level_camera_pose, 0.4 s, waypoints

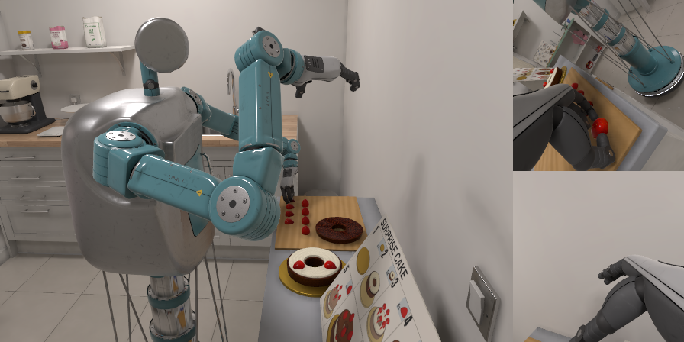R 146 156 882, 22 62 75, 97 -20 -12, 96, tips 15 -12 123, 21 106 124, 4 106 125. L 111 712 1457, 19 98 -8, 29 2 96, 13, tips 17 -27 106, 17 -66 107, 6 -44 72. Base. Camera 716, -1 37 93, 100 4 0
R536539470522562575597480488096t500500500i500500500m500500500 L528678614519598492529502596013t500500500i500500500m500500500 B500500500

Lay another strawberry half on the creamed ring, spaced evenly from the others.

R536539471 L528678614519598492529502596000t501497499i501504499m500500496
